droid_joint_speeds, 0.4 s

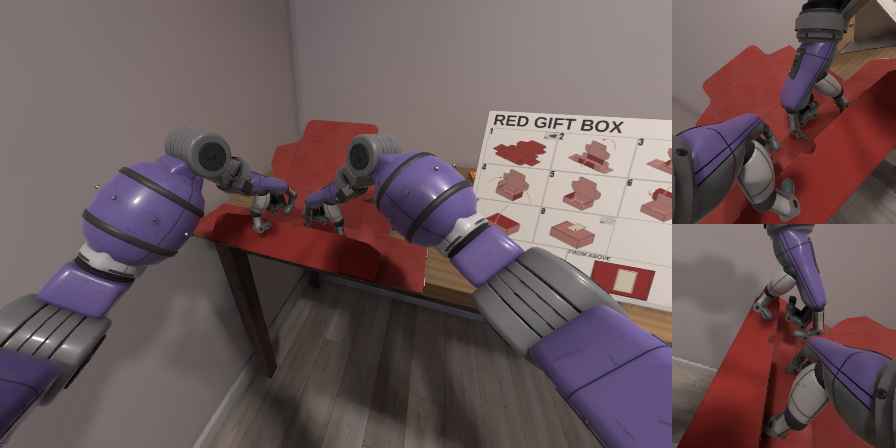R joints 108 2 -51 57 63 -74 -17, 658 79 17, 0 -2 -100, 51 86 -2, 50, tips 15 3 125, 13 92 125, 6 44 74, -10 40 66. L joints 91 33 -29 89 53 -83 1, 654 181 43, 6 -3 -100, -89 46 -7, 29, tips 16 -17 106, 16 -78 108, 6 -44 74, -10 -40 66. Torso joints 270. Base. Head 6 34. Camera 213 8 350, 82 8 -56, 10 -100 0

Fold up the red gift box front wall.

[0.00, 0.00, 0.00, 0.00, 0.00, 0.00, 0.00, 0.47, 0.000, 0.000, 0.000, 0.006, -0.001, 0.002, 0.000, 0.000, 0.000, 0.000, 0.000, 0.000, 0.01, 0.00, -0.01, -0.01, 0.00, -0.01, -0.01, 0.68, -0.002, 0.008, 0.005, -0.002, -0.004, 0.006, 0.000, 0.000, 0.000, 0.000, 0.000, 0.000, 0.000, 0.000, 0.000, 0.000, 0.00, 0.00]
